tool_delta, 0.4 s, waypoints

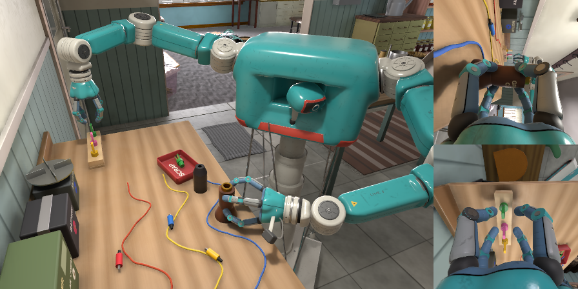R -411 425 841, -1 100 -2, 91 0 -40, 42, tips 0 -28 123, 28 0 123, 0 28 123, -28 0 123. L 34 466 501, -95 7 31, -27 -70 -66, 44, tips 0 29 122, 28 0 123, 0 -28 123, -32 0 122. Base. Camera 521, 0 53 85, 100 -1 0

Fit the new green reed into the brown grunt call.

R497499512500501500477t500507497i490500496m500490496r510500496 L500500500500500500485t501470484i456492468m508546462r541490475
